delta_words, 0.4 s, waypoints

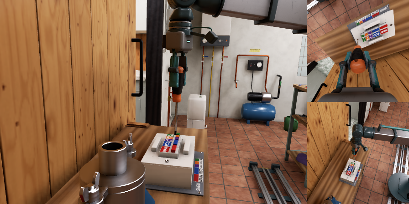R 71 86 694, -1 100 0, -54 -1 -84, 32. Camera 309, 0 21 98, 100 -2 0

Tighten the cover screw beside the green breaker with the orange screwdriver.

R left 1 down 4 cw 64 close 31
